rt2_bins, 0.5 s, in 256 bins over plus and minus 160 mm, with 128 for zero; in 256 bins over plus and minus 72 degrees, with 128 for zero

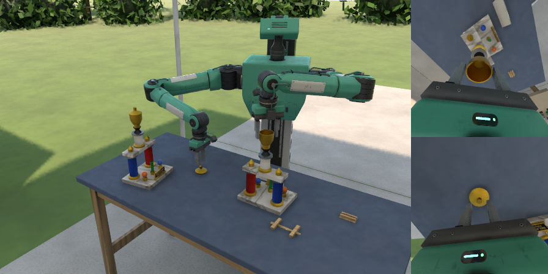R 460 -290 63, 1 0 -100, 96 -28 1, 34. L 626 44 312, 0 0 -100, -47 88 0, 64. Base. Camera 1863 217 869, -86 -29 -42, -31 95 -3

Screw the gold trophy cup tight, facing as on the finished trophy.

0 128 128 128 128 128 128 176 128 128 128 128 128 234 107 128 128 128
